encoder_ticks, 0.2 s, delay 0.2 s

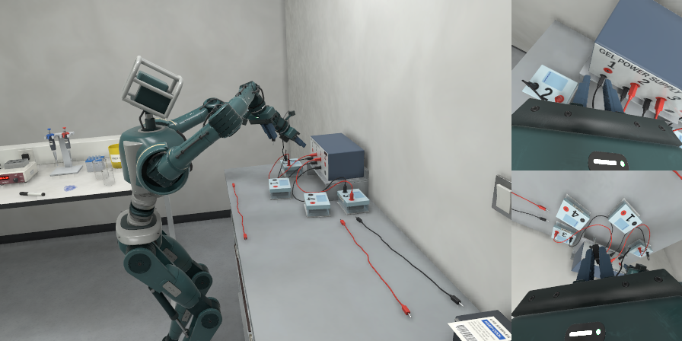R joints 132 32 -103 99 107 -78 28, 485 -90 327, 42 13 -90, -57 81 -15, 11. L joints 108 26 -114 70 71 -54 -115, 712 193 184, 70 10 -71, 16 -99 1, 25. Torso joints 368. Base. Camera 38 -1619 765, 22 91 -34, 96 -26 -6
3554,2411,875,3171,3267,1163,2371,11,3273,2339,748,2845,2855,1428,739,25,368,0,0,2048

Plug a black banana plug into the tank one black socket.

3530,2212,884,3044,3226,1242,2511,0,3277,2306,749,2782,2868,1385,760,31,368,0,0,2048
